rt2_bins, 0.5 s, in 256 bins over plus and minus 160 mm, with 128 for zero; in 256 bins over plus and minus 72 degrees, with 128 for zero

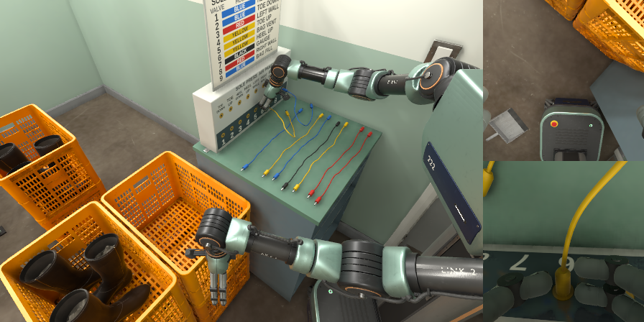R 492 -689 80, 19 -25 -95, 55 83 -11, 17, tips 0 -18 130, 12 16 130, -12 16 130. L 615 83 55, 0 0 -100, 0 -100 0, 126, tips 0 75 145, 12 -74 147, -12 -74 147. Base. Camera 528 388 823, 6 -69 -72, -100 -7 -2

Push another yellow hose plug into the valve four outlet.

0 120 182 152 132 127 164 218 128 129 128 128 126 128 128 128 128 128 128 128 128 128 128 0 128 128 128 128 128 128 128 128 128 128 128 128
